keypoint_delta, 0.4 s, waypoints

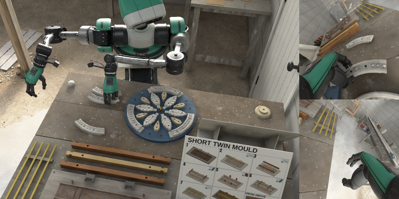R -553 1186 1151, 0 100 1, -59 1 -81, 46, tips 15 16 124, 24 77 125, 6 77 125, -9 40 66, -21 39 59. L -202 1251 1155, -1 100 0, -1 0 100, 29, tips 14 -24 124, 24 -68 125, 6 -68 125, -10 -40 61, -21 -39 55. Base. Camera 1309, 1 73 68, 100 -1 0

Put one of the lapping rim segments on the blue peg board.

R501500500502499503497499496t500500500m500500500r500500500l500500499 L586488437496499487496500517t504466487i498517495m499516494r500499497l500499498
